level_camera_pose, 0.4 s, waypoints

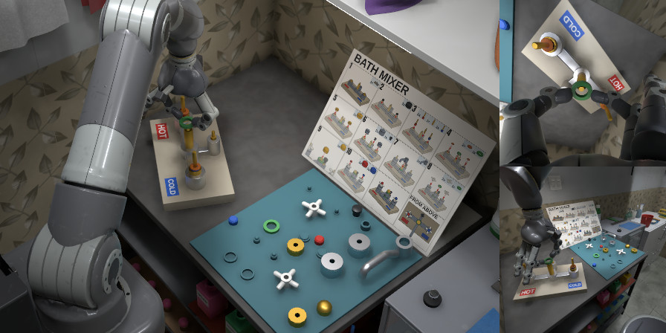R -146 1201 1363, 0 100 0, -84 0 54, 29, tips 0 -29 158, 30 109 169, 0 24 160, -30 109 169. Base. Camera 1343, 0 71 71, 100 0 0
R463800591500600500416500554029t500500500i500500500m500500500r500500500 B500500500

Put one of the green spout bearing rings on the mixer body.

R464803591500600500416500554016t500503499i500501499m500496498 B500500499
